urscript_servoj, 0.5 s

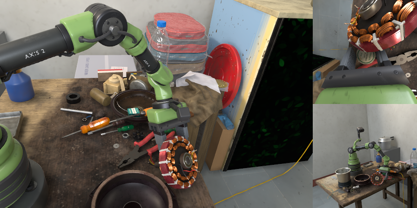R joints 19 71 71 -56 58 -70, 336 -212 40, -21 -45 -87, -91 42 0, 52. Camera -67 -388 455, 71 42 -56, 55 -83 7
servoj([0.3386, 1.2366, 1.2374, -0.9802, 1.0059, -1.2140])
rq_move(113)

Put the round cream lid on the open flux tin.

servoj([0.3412, 1.2682, 1.2205, -0.9858, 0.9922, -1.1981])
rq_move(139)
